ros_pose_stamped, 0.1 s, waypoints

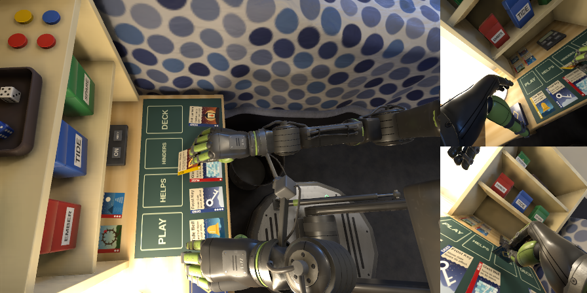R 465 -251 84, 71 4 -71, 71 2 71, 0, tips 15 40 123, 21 51 125, 4 51 124, -13 48 122, -27 50 109. L 423 -49 179, 0 0 -100, -100 0 0, 96, tips 15 12 123, 21 -106 124, 4 -106 125, -13 -107 122, -28 -104 102. Camera 456 -87 690, -8 -31 -95, -100 5 7
right_pose: {position: {x: 0.4655, y: -0.2510, z: 0.0837}, orientation: {x: 0.641, y: 0.665, z: 0.279, w: 0.262}}
right_gripper: {position: 0.0000}
right_thumb: {thumb_x: 0.0153, thumb_y: 0.0398, thumb_z: 0.1231}
right_index: {index_x: 0.0207, index_y: 0.0514, index_z: 0.1250}
right_middle: {middle_x: 0.0040, middle_y: 0.0513, middle_z: 0.1245}
right_ring: {ring_x: -0.0125, ring_y: 0.0479, ring_z: 0.1221}
right_little: {little_x: -0.0274, little_y: 0.0500, little_z: 0.1091}
left_pose: {position: {x: 0.4229, y: -0.0486, z: 0.1787}, orientation: {x: -0.708, y: 0.707, z: 0.001, w: 0.000}}
left_gripper: {position: 0.0960}
left_thumb: {thumb_x: 0.0151, thumb_y: 0.0120, thumb_z: 0.1231}
left_index: {index_x: 0.0211, index_y: -0.1057, index_z: 0.1242}
left_middle: {middle_x: 0.0040, middle_y: -0.1062, middle_z: 0.1253}
left_ring: {ring_x: -0.0125, ring_y: -0.1069, ring_z: 0.1215}
left_little: {little_x: -0.0281, little_y: -0.1044, little_z: 0.1022}

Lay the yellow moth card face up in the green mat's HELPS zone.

right_pose: {position: {x: 0.5190, y: -0.2064, z: 0.0828}, orientation: {x: 0.652, y: 0.653, z: 0.275, w: 0.269}}
right_gripper: {position: 0.0005}
right_thumb: {thumb_x: 0.0163, thumb_y: 0.0463, thumb_z: 0.1209}
right_index: {index_x: 0.0199, index_y: 0.0445, index_z: 0.1221}
right_middle: {middle_x: 0.0048, middle_y: 0.0484, middle_z: 0.1226}
right_ring: {ring_x: -0.0125, ring_y: 0.0476, ring_z: 0.1220}
right_little: {little_x: -0.0274, little_y: 0.0492, little_z: 0.1091}
left_pose: {position: {x: 0.4231, y: -0.0488, z: 0.1785}, orientation: {x: -0.708, y: 0.707, z: 0.001, w: 0.000}}
